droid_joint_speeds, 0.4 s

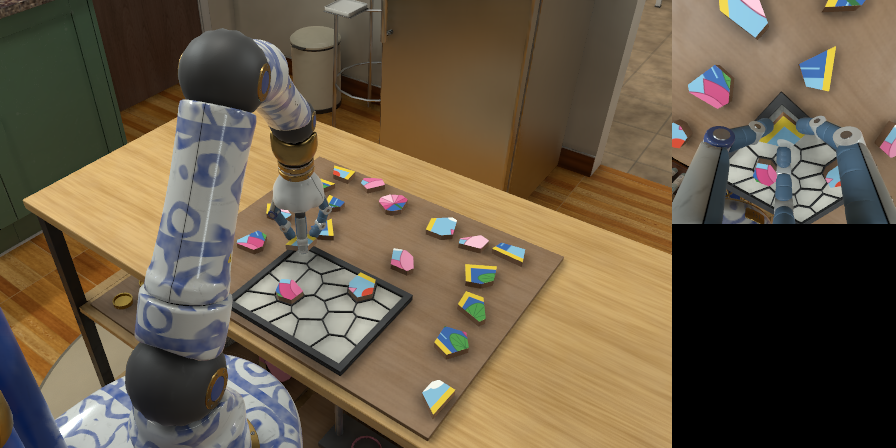R joints -15 27 9 108 -6 42 105, 473 160 62, 6 3 -100, 22 -98 -2, 32, tips 0 -22 147, 21 13 146, -22 12 147. Torso joints 505. Base. Camera -217 -460 828, 62 48 -62, 61 -80 -2

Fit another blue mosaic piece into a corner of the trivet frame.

[-0.03, -0.01, -0.03, 0.01, 0.01, -0.01, 0.06, 0.88, 0.000, 0.000, 0.000, 0.000, 0.000, 0.000, 0.000, 0.000, 0.000, -0.001, 0.000, 0.000, 0.000]
